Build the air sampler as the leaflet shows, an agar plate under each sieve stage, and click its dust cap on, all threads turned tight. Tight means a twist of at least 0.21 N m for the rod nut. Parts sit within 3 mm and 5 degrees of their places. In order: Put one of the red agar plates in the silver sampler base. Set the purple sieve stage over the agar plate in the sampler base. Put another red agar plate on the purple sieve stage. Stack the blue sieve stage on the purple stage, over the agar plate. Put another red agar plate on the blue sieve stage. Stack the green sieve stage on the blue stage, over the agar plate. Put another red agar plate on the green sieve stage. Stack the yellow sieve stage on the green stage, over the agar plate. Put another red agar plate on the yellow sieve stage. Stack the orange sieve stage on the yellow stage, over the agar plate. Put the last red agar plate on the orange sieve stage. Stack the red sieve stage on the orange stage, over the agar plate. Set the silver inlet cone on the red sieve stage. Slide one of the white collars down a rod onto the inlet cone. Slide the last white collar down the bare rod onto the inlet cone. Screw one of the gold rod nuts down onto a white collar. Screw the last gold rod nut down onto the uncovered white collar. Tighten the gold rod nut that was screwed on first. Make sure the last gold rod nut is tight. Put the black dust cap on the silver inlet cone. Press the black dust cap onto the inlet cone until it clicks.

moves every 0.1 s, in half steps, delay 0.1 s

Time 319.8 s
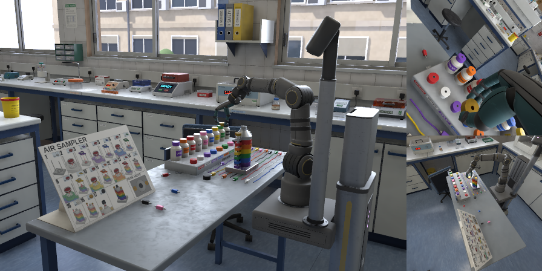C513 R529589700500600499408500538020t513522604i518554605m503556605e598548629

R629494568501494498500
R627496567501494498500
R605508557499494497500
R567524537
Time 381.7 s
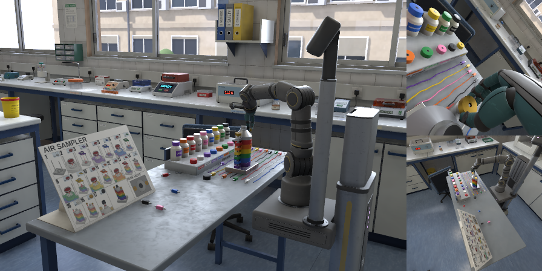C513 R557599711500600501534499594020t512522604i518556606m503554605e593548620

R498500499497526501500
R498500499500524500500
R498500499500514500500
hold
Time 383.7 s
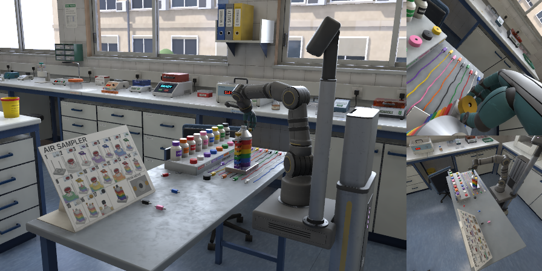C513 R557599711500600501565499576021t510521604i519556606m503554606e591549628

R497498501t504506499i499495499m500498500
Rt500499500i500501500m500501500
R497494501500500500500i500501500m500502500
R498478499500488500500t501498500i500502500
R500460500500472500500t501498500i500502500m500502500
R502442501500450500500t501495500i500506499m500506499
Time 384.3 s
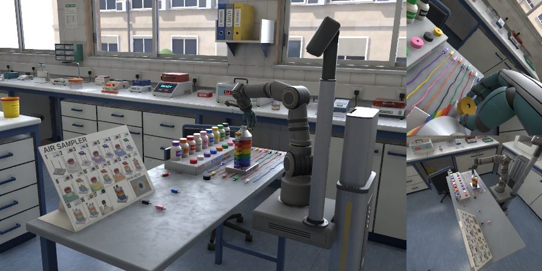C513 R556597711500600500562500578026t510519604i519559606m503557606e591549628

R502434501500436500500t501494500i499507499m500508499
R502432501500426500500t501496500i499505499
R499432502500422500500t501498500i499502500
R499432502500420500500
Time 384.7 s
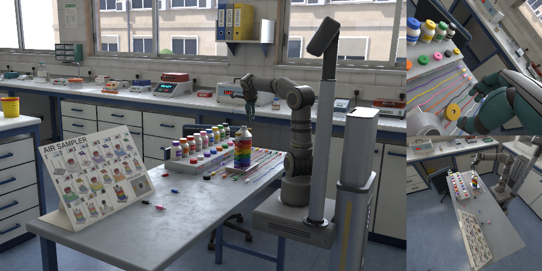C513 R557584711500600500521500598038t512514604i518565605m503565605e594548618

R499432502502420501500
R500432500502420501500
R499434497500420500500
R493438491500420500500
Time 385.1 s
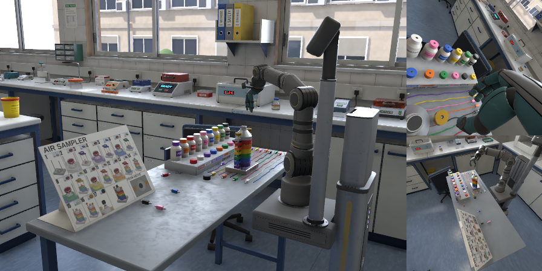C513 R557573711499600501477499597038t512514604i518565605m503565605e596548616

R486446480500420500500
R476458466500420500500
R471472456501420498500
R465488449500420500500
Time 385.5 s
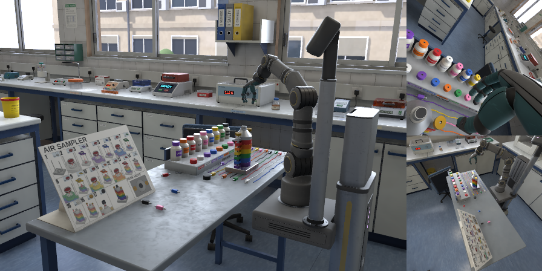C513 R553563705499600500429499570038t512514604i518565605m503565605e596548620

R466498447500420500500
R464508447500420500500
R466516447500420500500
R469526450500420500500
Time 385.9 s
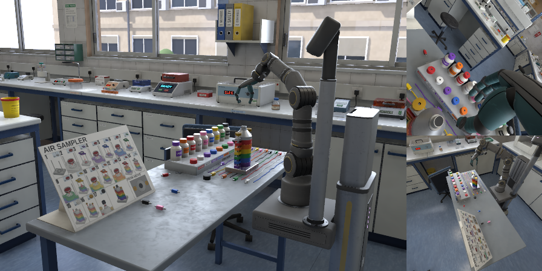C513 R548564696499600501406499533038t512514604i518565605m503565605e596548622

R471536456498420499500
R475546463498420499500
R480554472498422499500
R486560480500422500500
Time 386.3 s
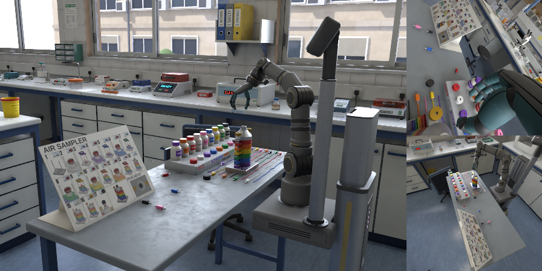C513 R542572688500600500403500478038t512514604i518565605m503565605e594548627

R491562488500422500500
R495564496500420500500
R498566499500420500500
R499566502500420500500
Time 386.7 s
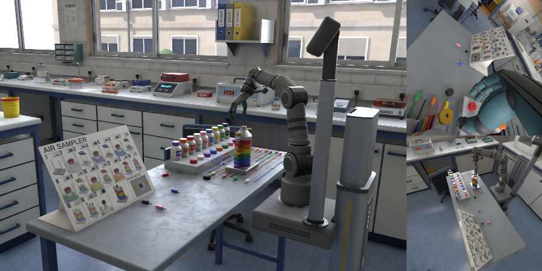C513 R541582686500600500421500438038t512514604i518565605m503565605e591550633

R499564502500424500500
R499554502501434498500
R500544500501448498500
R500524500500470500500
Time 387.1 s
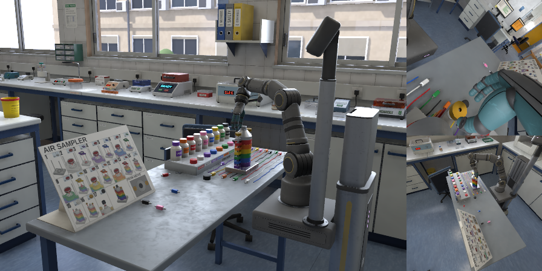C513 R541593686500600500456500410038t512514604i518565605m503565605e586553642

R500510500
hold
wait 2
R499504502501500498500
R499510502
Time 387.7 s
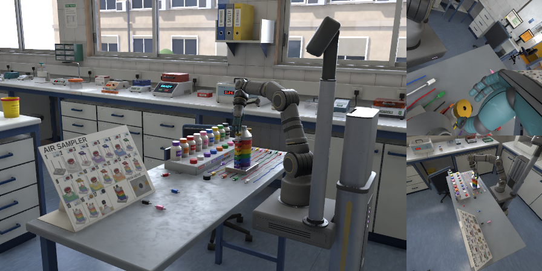C513 R541595686500600500465500406038t512514604i518565605m503565605e585554643

R499516502
R499516502500498500500
R500514500
R500510500e508498503
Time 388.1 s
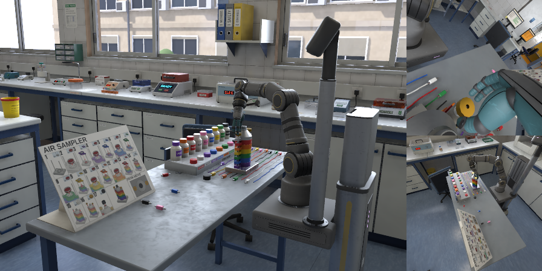C513 R541598686500600500465500406038t512514604i518565605m503565605e585554644

hold
hold
hold
hold
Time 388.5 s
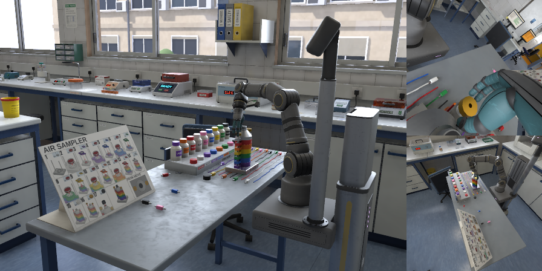C513 R541599686500600500466500406038t512514604i518565605m503565605e586554644

Rt501505500i500495500m500495500
hold
Rt501505500i500495500m500495500
Rt500504500i500495500m500495500
Ri500495500m500495500
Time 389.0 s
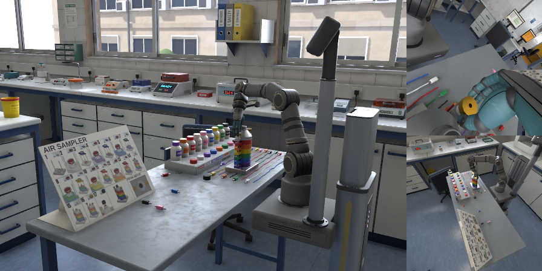C513 R541599686500600500466500406028t513519604i518560605m503560605e586554644

Rt500498500i500494500m500495500
Ri500500499m500495500
Rt500505500i500496499m501499500
Rt501515497i499490497m501497498
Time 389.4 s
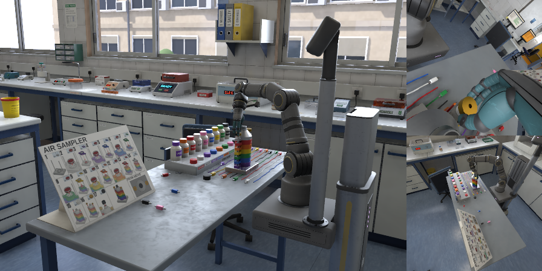C513 R541599686500600500466500406026t513518604i518557606m503555605e586554644

Rt502522494i499485496m501494497
R499500502500514500500t501516496i499488497m500495498
R499500502500534500500t501516496i499487497m500493498
R499502502500554500500t501518495i499486496
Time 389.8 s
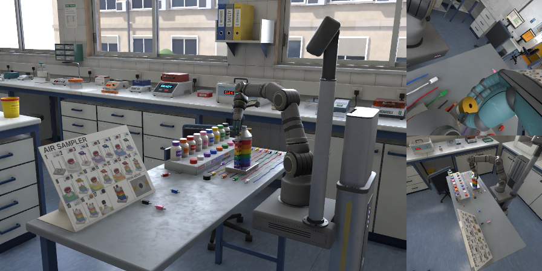C513 R541599686500600500461500408022t513521604i518556605m504555605e586553643

R499502504500562500500t502520494i499485495m500492497
R499502504500566500500t503523492i499484494
R499502504500566500500m500491497
R499500504500566500500i499484494
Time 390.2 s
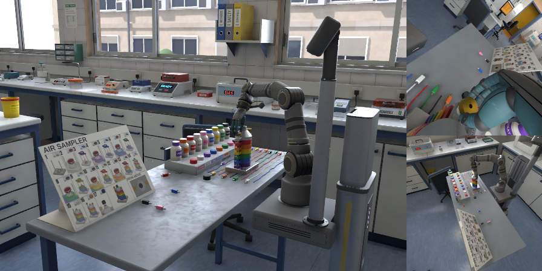C513 R541599686501600500434500425022t512521604i518555605m503555605e589551637

R499500504500566500500
R501502504502566501500
R501502504502566501500
R501500504500566500500
